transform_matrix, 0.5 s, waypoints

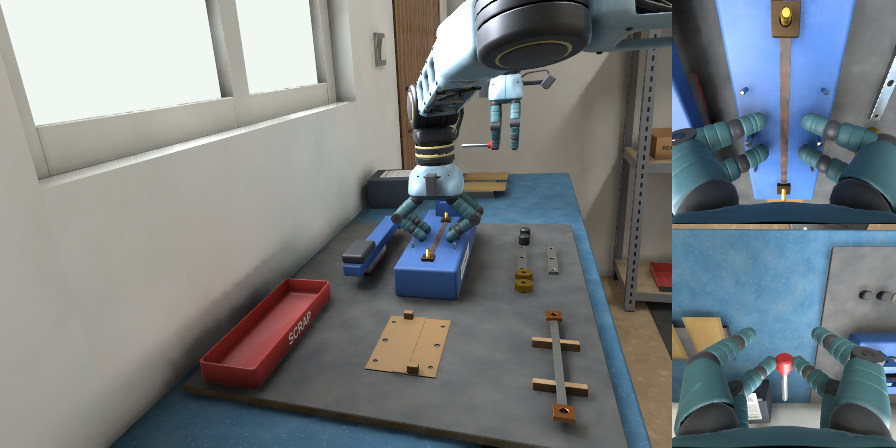R 482 -162 165, 0 0 -100, -24 97 0, 57, tips 19 -37 131, 19 37 131, -19 16 131, -19 -16 131. L 495 174 54, 0 0 -100, -97 -23 0, 29, tips 18 23 109, 19 -22 109, -19 -23 109, -19 22 109. Base. Camera 195 865 336, 56 -77 -30, -82 -56 -10
right matrix: -0.971 -0.240 0.000 0.482 -0.240 0.971 0.001 -0.162 -0.001 0.001 -1.000 0.165; gripper: 0.057; thumb: 0.019 -0.037 0.131; index: 0.019 0.037 0.131; middle: -0.019 0.016 0.131; ring: -0.019 -0.016 0.131
left matrix: 0.234 -0.972 -0.003 0.495 -0.972 -0.234 0.000 0.174 0.000 0.003 -1.000 0.054; gripper: 0.029; thumb: 0.018 0.023 0.109; index: 0.019 -0.022 0.109; middle: -0.019 -0.023 0.109; ring: -0.019 0.022 0.109
base: 0.000 0.000 0.000

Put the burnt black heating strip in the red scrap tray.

right matrix: -0.971 -0.240 0.000 0.483 -0.240 0.971 0.001 -0.162 0.000 0.001 -1.000 0.165; gripper: 0.058; middle: -0.019 -0.001 0.124; ring: -0.019 0.001 0.124
left matrix: 0.234 -0.972 -0.002 0.494 -0.972 -0.234 -0.001 0.174 0.000 0.002 -1.000 0.052; gripper: 0.017; thumb: 0.018 0.016 0.109; index: 0.019 -0.016 0.109; middle: -0.019 -0.016 0.109; ring: -0.019 0.016 0.109
